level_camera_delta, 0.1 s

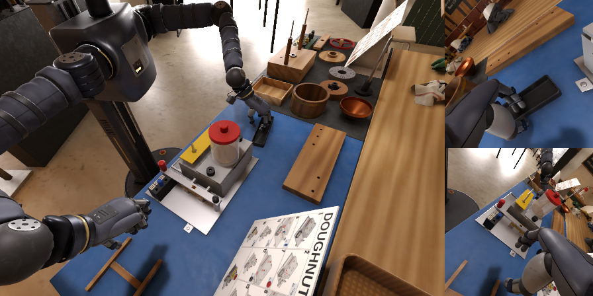R -232 458 174, 0 100 0, 49 0 87, 60, tips 15 9 124, 24 84 126, 6 84 126, -10 40 66, -22 39 59. L 118 598 649, 0 100 0, -93 0 37, 18, tips 15 -30 124, 24 -63 125, 6 -63 125, -10 -40 66, -21 -39 60. Base. Camera 625, -4 75 66, 100 5 0

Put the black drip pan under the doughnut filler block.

R500500500500500500501t500500500i500500500m500500500r500500500l500500500 L500507500500500500501t500500500i500500500m500500500r500500500l500500499
